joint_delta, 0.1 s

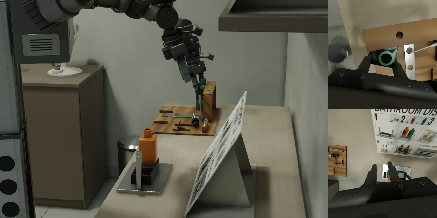R joints 118 34 -123 124 -62 -7 -6, 508 -245 322, 30 1 -95, 3 -100 1, 30. L joints 83 31 -128 48 -36 24 -96, 680 408 103, 21 -17 -96, -62 -78 0, 51. Torso joints 866. Camera 235 -1938 733, 11 95 -29, 99 -12 -1

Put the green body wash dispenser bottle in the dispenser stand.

R502508499505499499497500 L501498504503503496502490
